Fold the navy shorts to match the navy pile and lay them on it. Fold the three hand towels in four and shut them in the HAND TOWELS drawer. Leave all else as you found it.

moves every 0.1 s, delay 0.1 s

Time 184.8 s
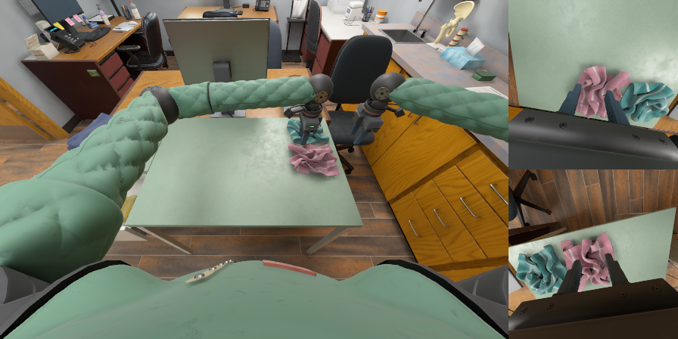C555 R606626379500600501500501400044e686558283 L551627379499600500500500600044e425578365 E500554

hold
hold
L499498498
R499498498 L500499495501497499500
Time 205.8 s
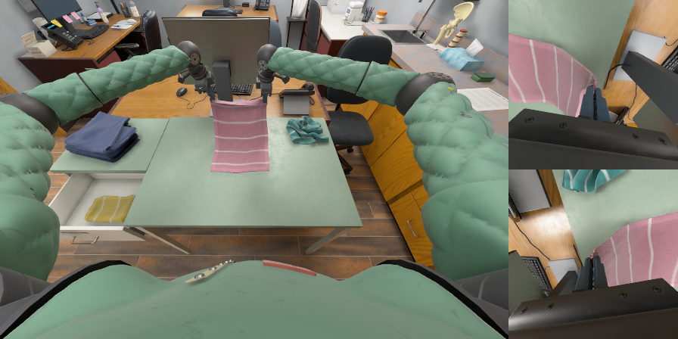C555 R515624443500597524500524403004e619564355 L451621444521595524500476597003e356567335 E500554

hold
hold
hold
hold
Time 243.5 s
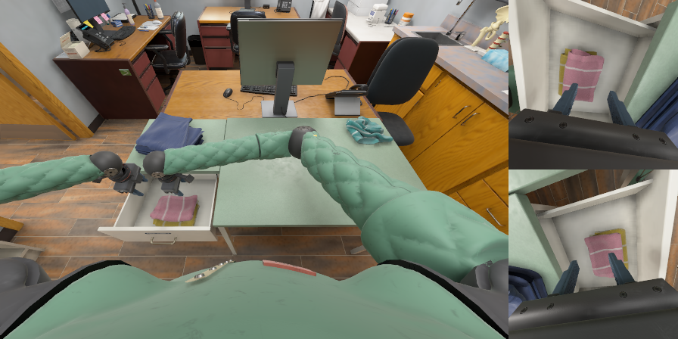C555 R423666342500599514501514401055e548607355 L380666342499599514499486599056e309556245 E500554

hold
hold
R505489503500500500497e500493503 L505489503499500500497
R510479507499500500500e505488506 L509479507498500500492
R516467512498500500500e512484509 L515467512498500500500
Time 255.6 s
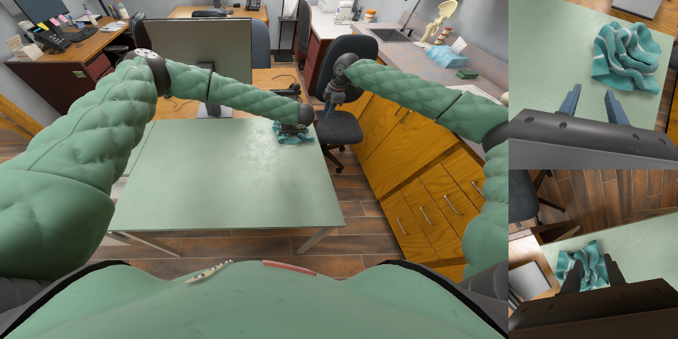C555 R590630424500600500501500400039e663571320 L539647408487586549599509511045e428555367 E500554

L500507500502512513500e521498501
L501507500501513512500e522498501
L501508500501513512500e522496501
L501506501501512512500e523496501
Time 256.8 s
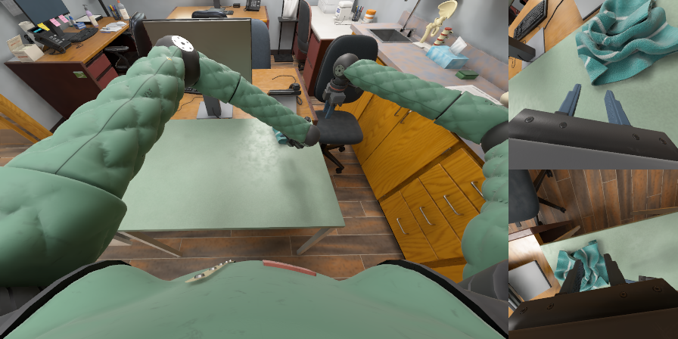C555 R589631424500600500501500400039e663571321 L542659411473571565572560464045e450548368 E500554

L502508504502513513500
L502508505502512512500e516513498
L502508505501511511500e506522499
Re495503505 L501507504500510509500e506520499
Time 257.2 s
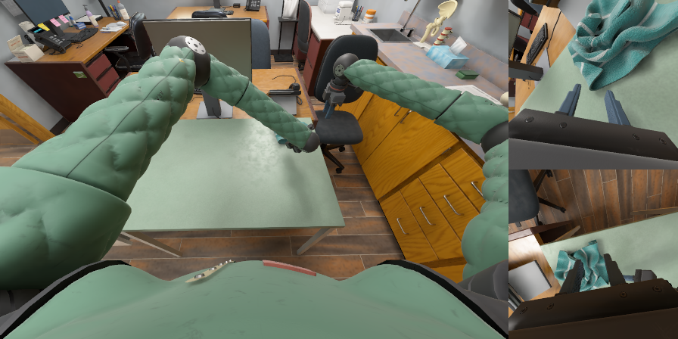C555 R589631424500600500501500400039e662571321 L543663413473565571552572454045e457548367 E500554

L500504504501507507500e505516499
R499497499 L501501503501505505500e505513498
hold
hold
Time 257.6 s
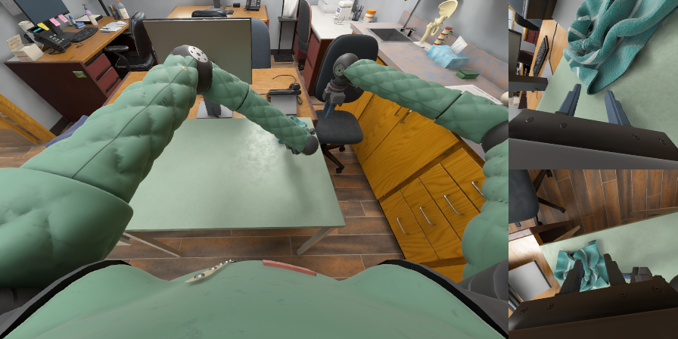C555 R589632424500600500501500400039e662572320 L544666415474562574540577450045e457554367 E500554

hold
hold
hold
hold
L498499499
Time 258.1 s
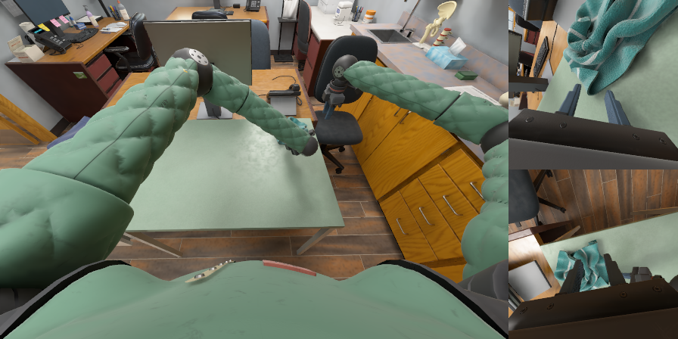C555 R589632424500600500501500400039e662572320 L544667415474562574540577450045e457555367 E500554

L496499501
L495500502
L495501503
L495501503
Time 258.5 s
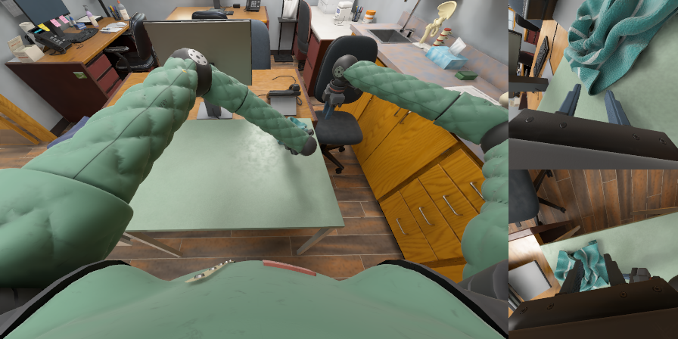C555 R589632424500600500501500400039e662572321 L542667416474562574540577450045e457555367 E500554

L495501503500501501500
L495500503
L496500503501500500500
L496500504
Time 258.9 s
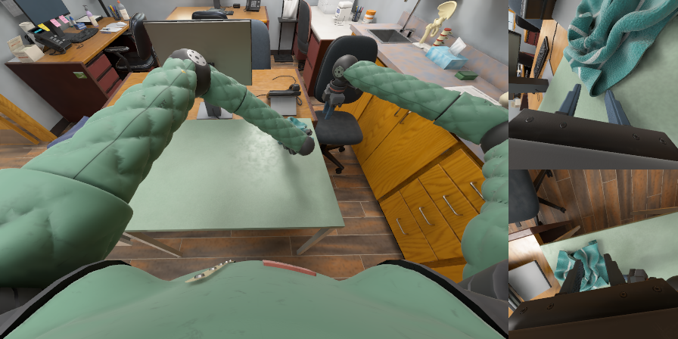C555 R589632424500600500501500400039e662572320 L541668418474562574539577450045e456555367 E500554

L496500503
L497499504
L497499504
L498500505
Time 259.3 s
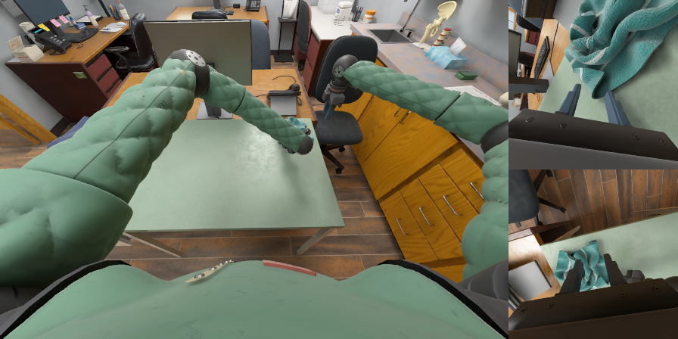C555 R589632424500600500501500400039e662572320 L540668420474561575539577450045e455555367 E500554

L498499505
L499499505e501512499
L498498504e499513499
L498499504e499515499
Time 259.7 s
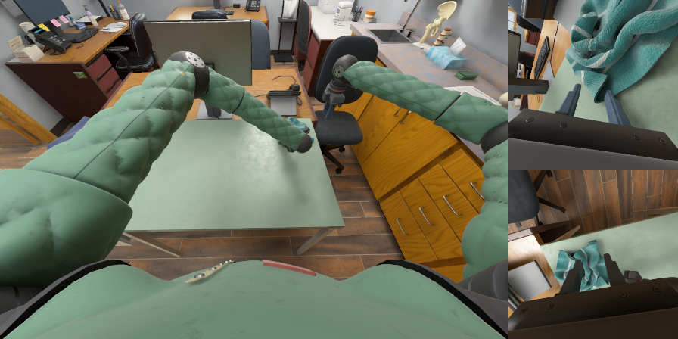C555 R589632424500600500501500400039e662572320 L539669422474561575539577450045e454556367 E500554

L498498505e499514499
L498499505e500514499
L498498505e501513499
L498499505e502513499
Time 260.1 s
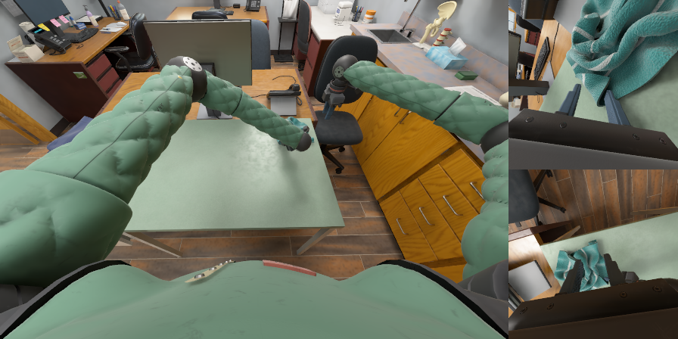C555 R589632424500600500501500400039e663572320 L539669425474561575539577450045e452559367 E500554

L499498505
L499498505
L499498504
L498498504
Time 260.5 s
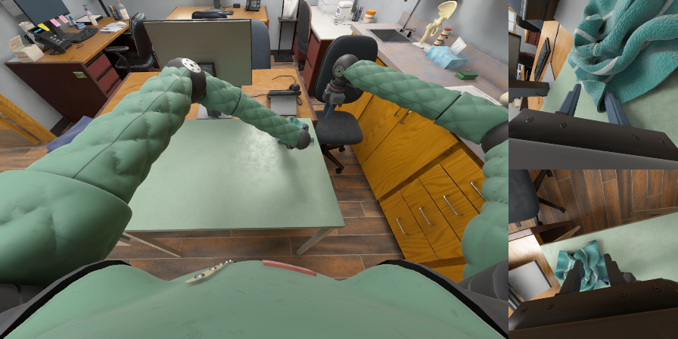C555 R589632424500600500501500400039e663571320 L539669427474561575539577450045e451560367 E500554

L498498505
L498498505
L498498504
L498498502
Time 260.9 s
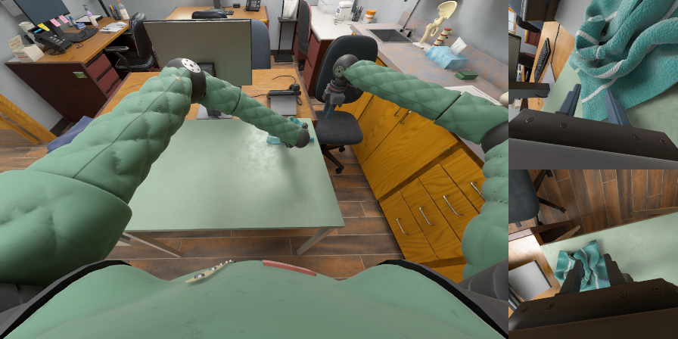C555 R589632424500600500501500400039e663571320 L538668429474561575539577450045e451560367 E500554

L499498501
hold
hold
L499498499500500500495
L499499498
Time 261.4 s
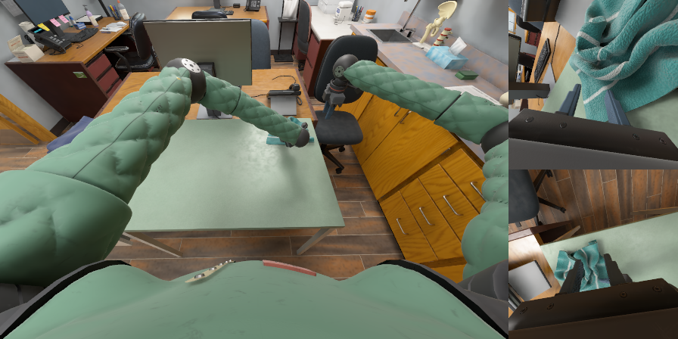C555 R589632424500600500501500400039e663571320 L538668430474561575539577450045e451560367 E500554

L499499498500500500487
L500500498
L501501498500500500490
L501501497
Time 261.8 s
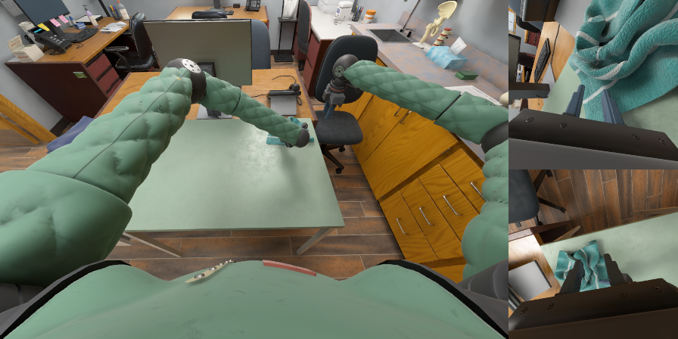C555 R589632424500600500501500400039e663571320 L538669430474561575539577450022e451561367 E500554

L500501497500500500490
L500501497
L500501497500500500495
L500501497
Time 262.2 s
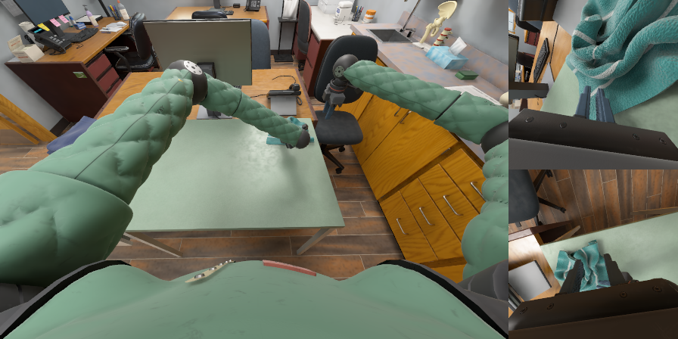C555 R589632424500600500501500400039e663571320 L539670429474561575539577450003e452562367 E500554

L500500498500500500495
L500500498
hold
hold
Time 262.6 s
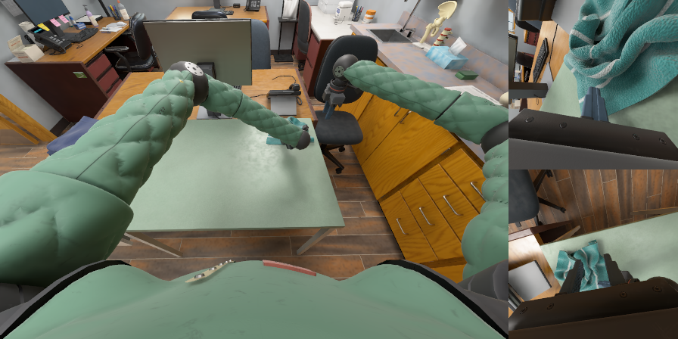C555 R589632424500600500501500400039e663571320 L539671429474561574539577450000e452562367 E500554

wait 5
L499496498499498497500
L498493496499496494510
L497489495499493491507
L496487494499491489508
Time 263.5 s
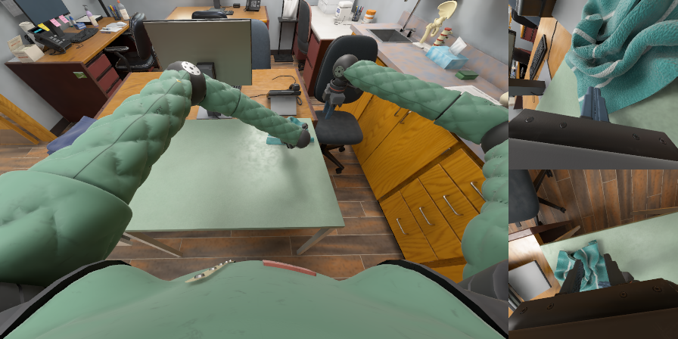C555 R589632424500600500501500400039e662571320 L539669428474564573545575451009e450562367 E500554

L496485494499489488500
L496485494499489487506
L496485494499489486500
L495486494498489486503
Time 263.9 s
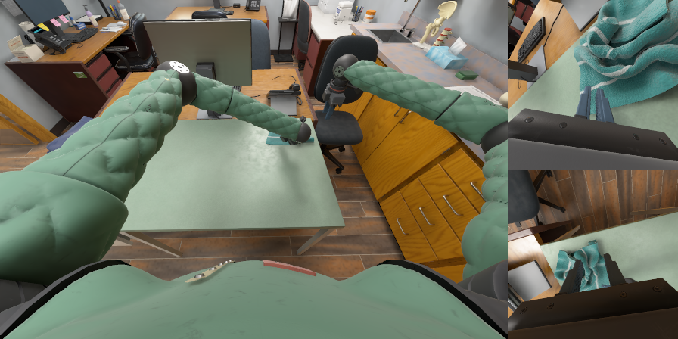C555 R589632424500600500501500400039e663571320 L538664426476569568565564458010e444562367 E500554

L496487494498489486500
L496487494499488486503
L496489495499488486500
L497490496498489486503
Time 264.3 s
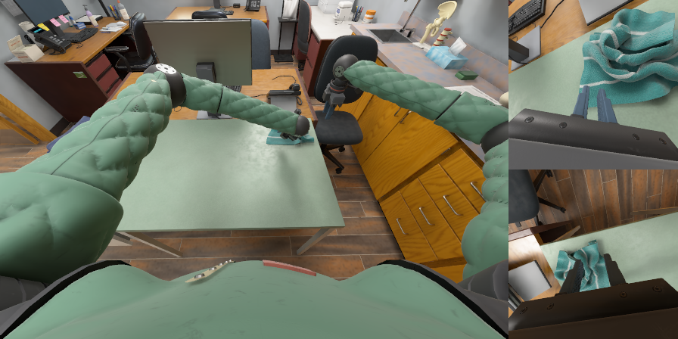C555 R590632424500600500501500400039e663571320 L537659424479575563582548470016e435564367 E500554

L497491496498489486500
L496492496499489486503
L496494497499489486500e489512497
L497496497499488486500
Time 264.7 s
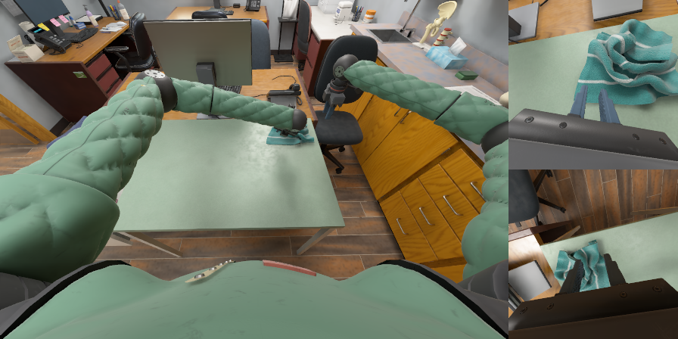C555 R590632424500600500501500400039e663572320 L535656422486580558594529483022e428568366 E500554

L497496498498487488500
L495498498496486491504
L495498498496485492500
L495499498496484492500
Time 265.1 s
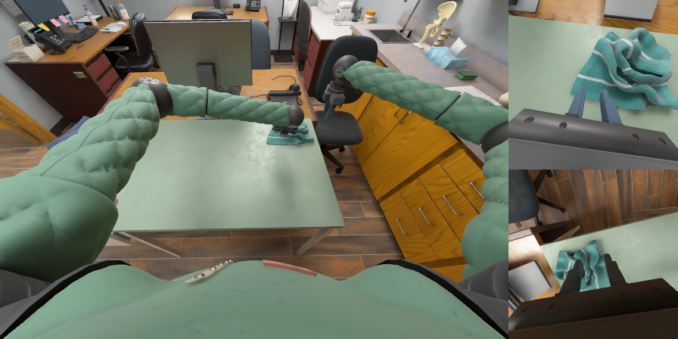C555 R590632424500600500501500400039e663572320 L534656422488585552599514501026e423572365 E500554

L495498498496485492500
L495499498495485492503
L495498498495485492500
L495498499496484492500
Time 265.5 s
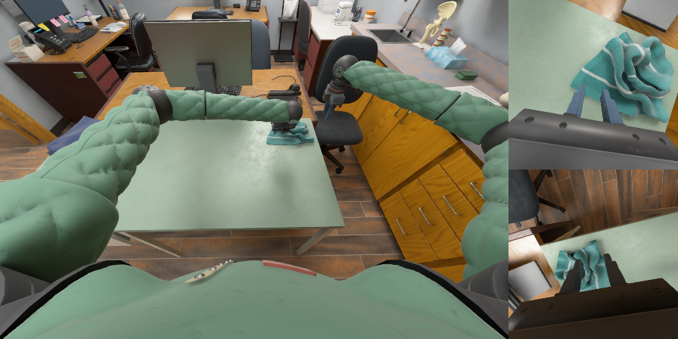C555 R590632424500600500501500400039e663572320 L533656422487589543597503523029e421577363 E500554

L495499499496485492500
L496499499496484492504
L496498499496485492500
L496499499496485492500
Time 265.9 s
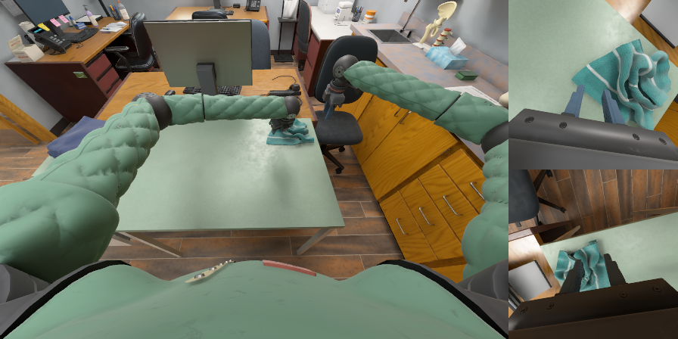C555 R590632424500600500501500400039e663572320 L531656422489593535589494545033e419582362 E500554

L496498500496485492500
L496499499496484492504e502511497
L496499499496484492500
L497498500496485492500
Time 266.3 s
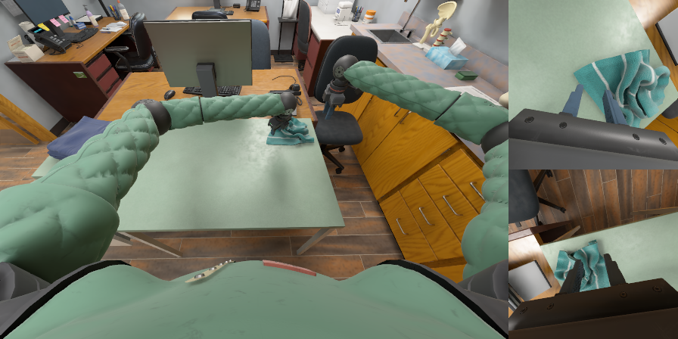C555 R590632424500600500501500400039e663572320 L530656422493596527576487564037e417586360 E500554

L497498500495485492500
L497499499495484492500
L497500499496484494500
L497500500496484497500
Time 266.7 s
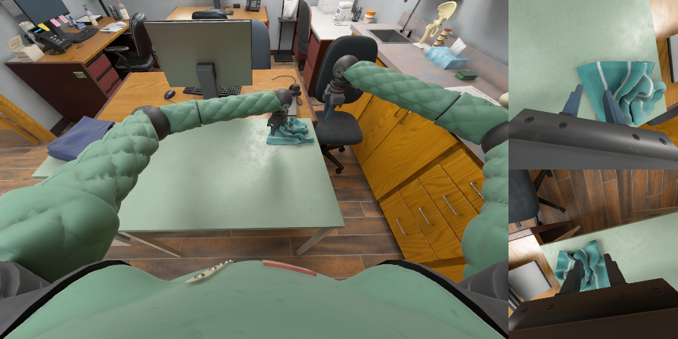C555 R590632424500600500501500400039e663572320 L529656422498598520558485580037e415591358 E500554

L497501500495483498500
L497503501494483498500
L496504501495483498500
L496504501495483498500
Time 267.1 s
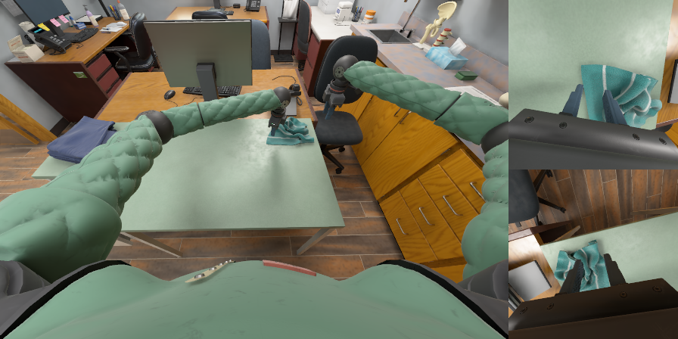C555 R590632424500600500501500400039e663572320 L528657423498599512536490593037e416594357 E500554

L496506501495483498500
L497506502495483498500
L497505502496485498500e512507499
L498504501496487498500e511505500
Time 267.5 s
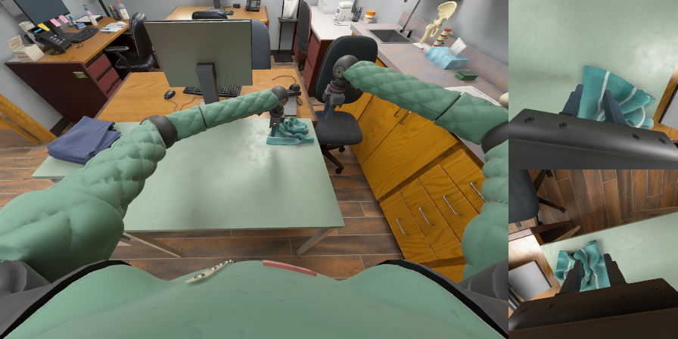C555 R590632424500600500501500400039e663572320 L527660424498600504512496599037e419598356 E500554

L498503501497490498500
L499502500498493499500
hold
hold
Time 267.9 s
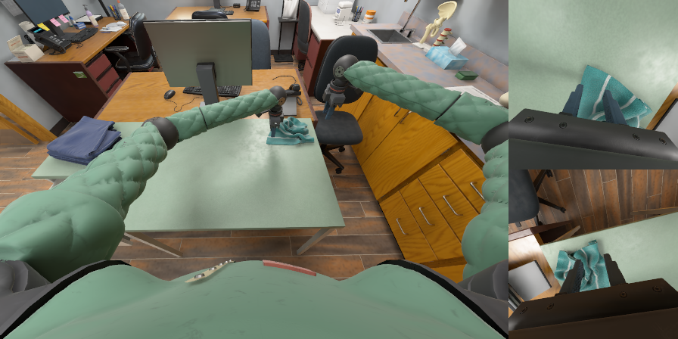C555 R590632424500600500501500400039e663572320 L526662425500600500498500600037e419600356 E500554

hold
L498503499500502500500
L497509499500503500500
L496515499500504500500
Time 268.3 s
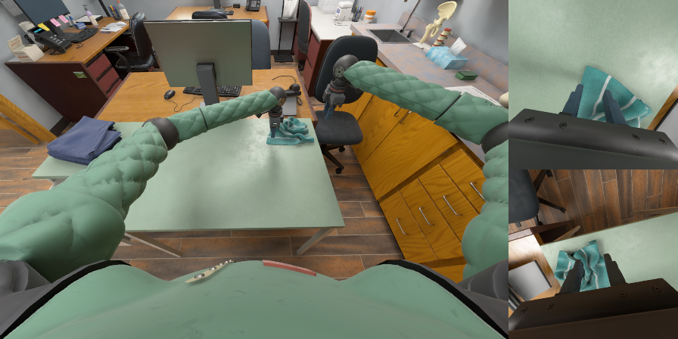C555 R590632424500600500501500400039e663572320 L526663425500600500500500600037e419600356 E500554

L495518500500506500500
L495519499501507500500
L496518499501506500500
L496514499500505500500
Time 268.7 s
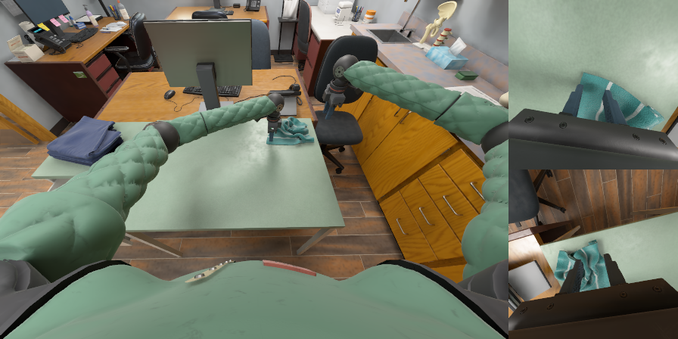C555 R590632424500600500501500400039e663572320 L525671425500600500508500600037e419603354 E500554

L497509499500503500500
hold
L499500499
hold
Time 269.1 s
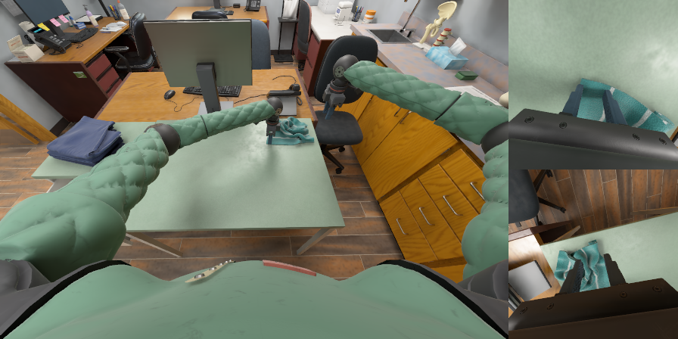C555 R590632424500600500501500400039e663572320 L524675425500600500512500599037e419605354 E500554

hold
hold
hold
L500498499
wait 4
L499500499
L499501499
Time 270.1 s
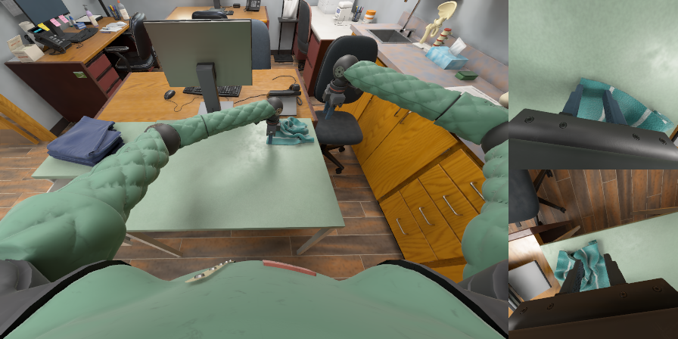C555 R590632424500600500501500400039e663572320 L524675425500600500512500599037e420605354 E500554

L499502498
L499501499
L499502499
hold
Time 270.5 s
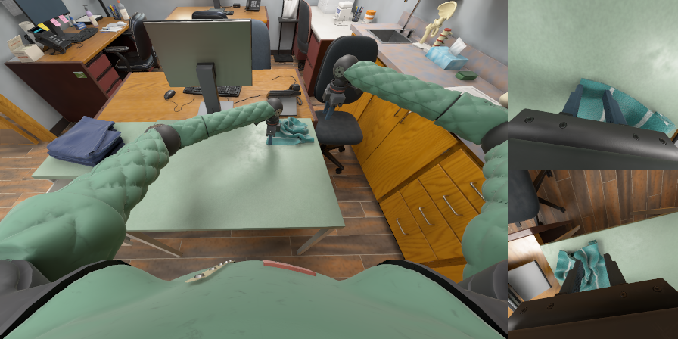C555 R590632424500600500501500400039e663572320 L524676425500600500512500599037e420605354 E500554

hold
L499501499500500500490
L499501499500500500490
L499502499500500500490
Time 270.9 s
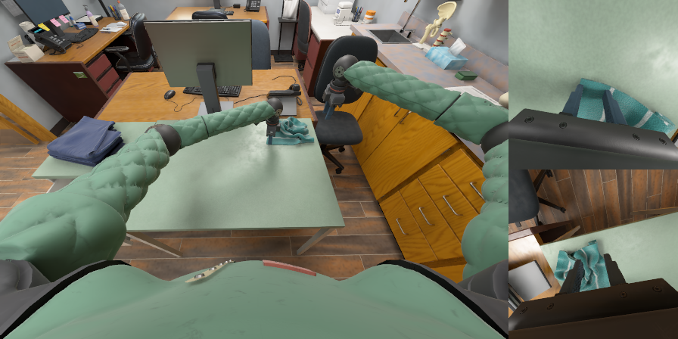C555 R590632425500600500501500400039e663572320 L524676425500600500512500599034e420605354 E500554

hold
L499501498500500500493
hold
hold
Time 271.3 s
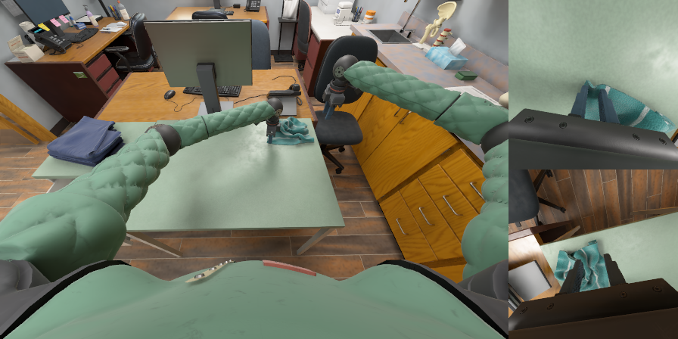C555 R590632424500600500501500400039e663572320 L524676425500600500512500599021e420605354 E500554

hold
L499502499500500500492
hold
L499501498
hold
L499501499500500500495
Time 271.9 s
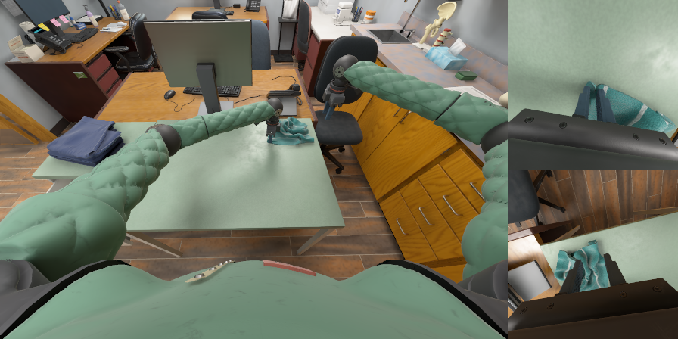C555 R590632425500600500501500400039e663572321 L524676425500600500512500599013e420605354 E500554

hold
L499502498
hold
hold
L499501499
hold
hold
L499502498
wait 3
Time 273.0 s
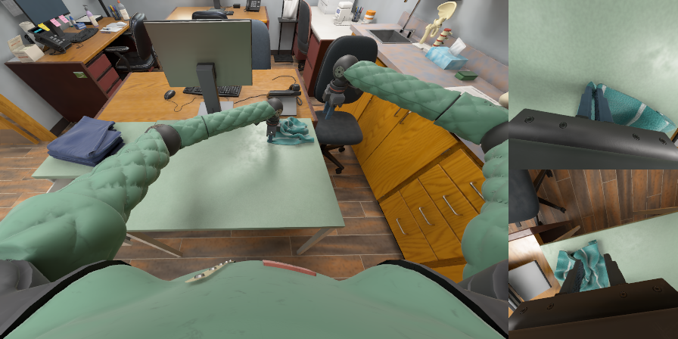C555 R590632424500600500501500400039e663572320 L524676425500600500512500599007e420605354 E500554

L499501499
hold
hold
L499502498
hold
hold
hold
L499501499
hold
hold
hold
L499502498
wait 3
L499501499
hold
hold
L499502498500500499495
hold
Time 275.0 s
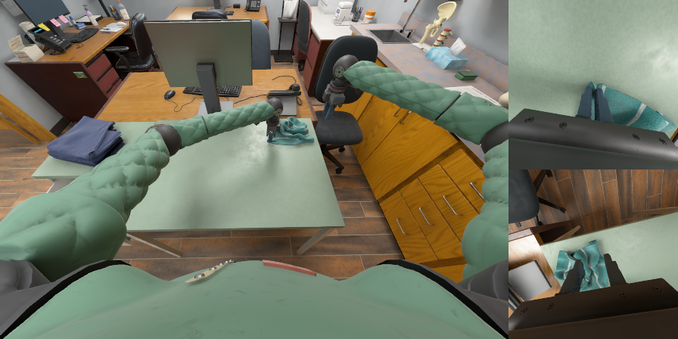C555 R590632424500600500501500400039e663572320 L524676425500600500512500599007e420605354 E500554

hold
L499501499
hold
hold
L499502498
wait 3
L498497494499498501500
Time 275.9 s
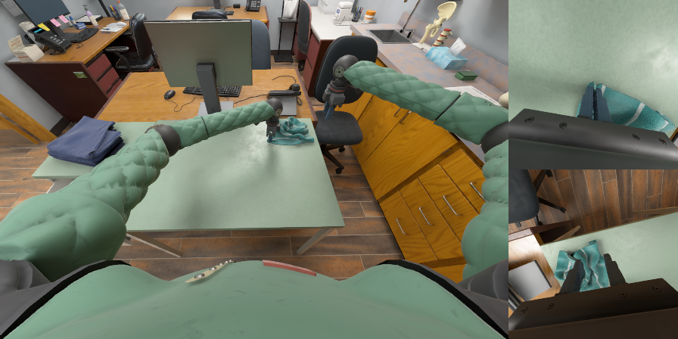C555 R590632424500600500501500400039e663572320 L524676425500600501512499599004e420606354 E500554

L496493489499495501500
L495488482500492500500
L495485478500490500500
L495486473499489500500
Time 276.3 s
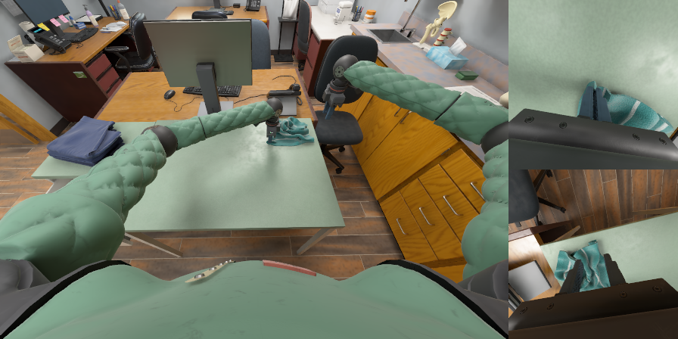C555 R590632424500600500501500400039e663572320 L523673420500600500503500600004e417606352 E500554

L496491470499488500500
L496494468500487500500
L496495468500487500500
L497495467499487500500e493509493
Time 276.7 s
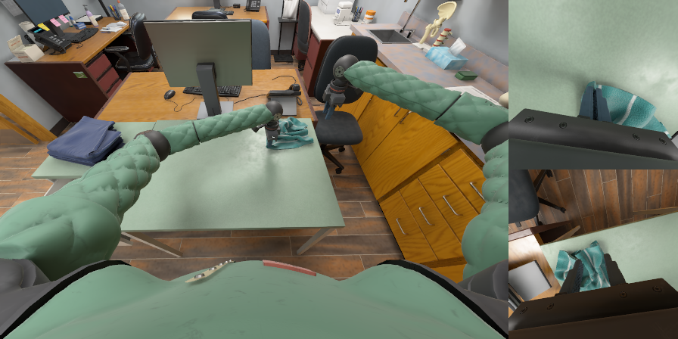C555 R590632424500600500501500400039e663572320 L522670408500600500486500599004e410609350 E500554

L497496467499487500500e494509493
L497496466500486500500e494510493
L498498466500487500500
L497499466500487500500
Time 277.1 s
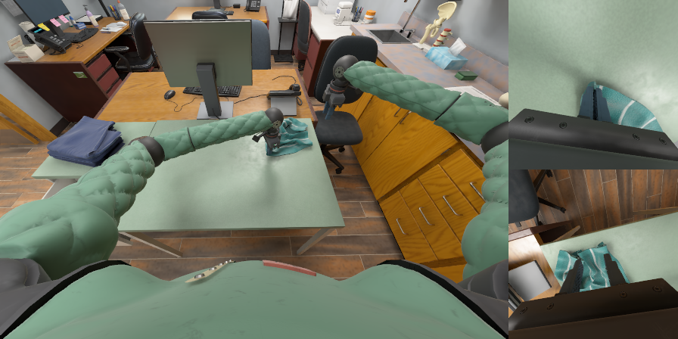C555 R590632424500600500501500400039e663572320 L521669394500600500467500594004e405612346 E500554

L497498467500488500500
L498499467499489500500
L498499467499489500500
L498500467500489500500
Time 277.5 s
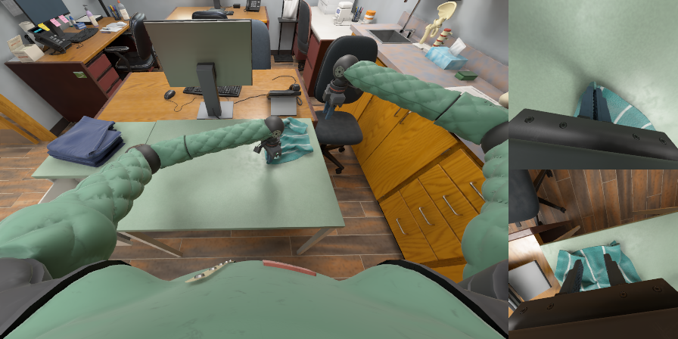C555 R590632425500600500501500400039e663572321 L521669381500600499452500588004e401618342 E500554

L498501467500489500500
L498501470500490500500
L499500474500491501500
L499500479500493500500
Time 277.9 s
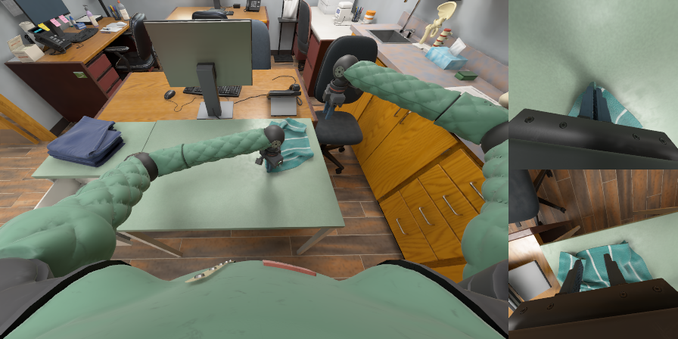C555 R590632425500600500501500400039e663572321 L520669368500600500439500580004e398623337 E500554

L500500485499495500500
L499500492499497500500
hold
hold
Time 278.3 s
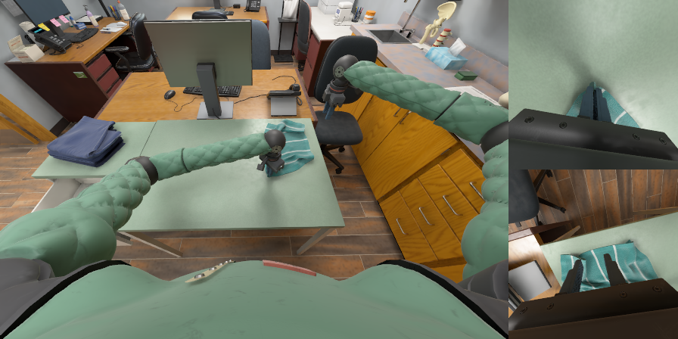C555 R590632425500600500501500400039e663572321 L520670363500600499435500576004e398626335 E500554

hold
L499499499500500500534
hold
hold
hold
